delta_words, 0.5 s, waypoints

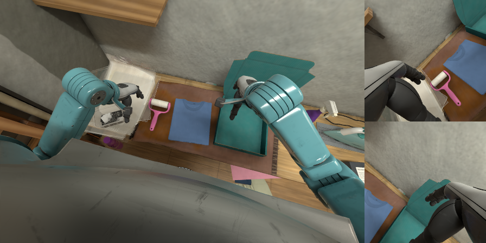R 178 429 233, 0 100 -1, 27 1 96, 96, tips 15 -12 123, 21 106 124, 4 106 125. L -182 487 238, -5 98 -19, -26 -20 -94, 96, tips 15 12 123, 21 -106 124, 4 -106 125. Base. Head 15 70. Camera 872, 0 94 35, 100 0 0

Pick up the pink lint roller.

R down 117 tipaway 0 L left 1 down 160 near 6 tipnear 9 tipleft 3 B500500500
